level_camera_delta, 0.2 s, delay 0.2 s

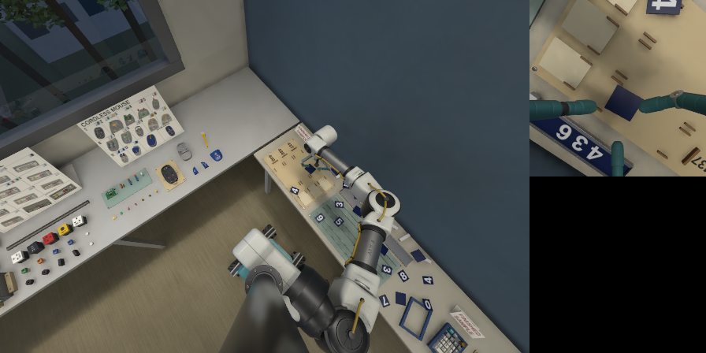R 270 1083 482, 3 100 -3, -68 5 73, 55, tips 0 -34 178, 30 17 178, -30 17 179. Base. Camera 1145, 0 93 36, 100 0 0

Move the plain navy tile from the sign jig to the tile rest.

R502518499499500499499t500500500i500500500m500500500 B500500500
